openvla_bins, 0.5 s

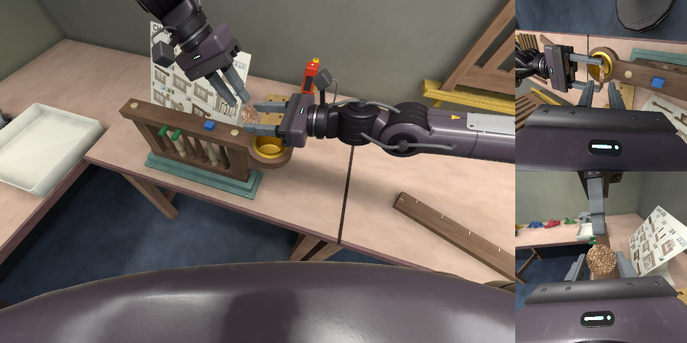R -7 -119 477, -92 -15 37, 32 -81 49, 56. L -42 -152 448, 50 59 64, -80 3 60, 26. Base. Camera 684, 0 -51 -86

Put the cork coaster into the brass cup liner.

128 128 128 128 128 128 119 133 135 135 128 128 128 60 128 128 128
